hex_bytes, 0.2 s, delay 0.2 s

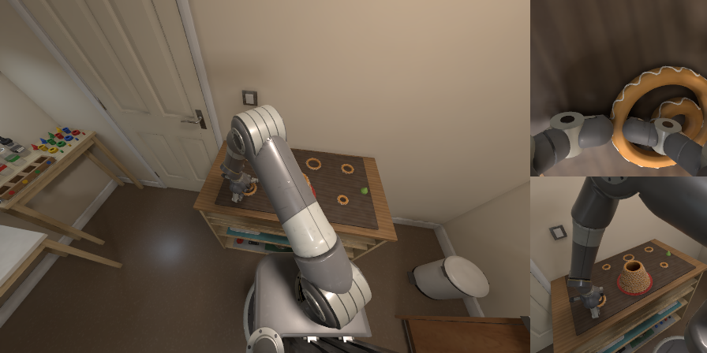R -121 854 534, 7 99 13, 49 -15 86, 7, tips 0 -17 158, 30 108 169, 0 13 160, -30 111 168. Base. Camera 872, 0 79 61, 100 0 0

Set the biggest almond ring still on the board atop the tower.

8058387CC800800800FFF8008008008007DD8128008008008007C481F800800800
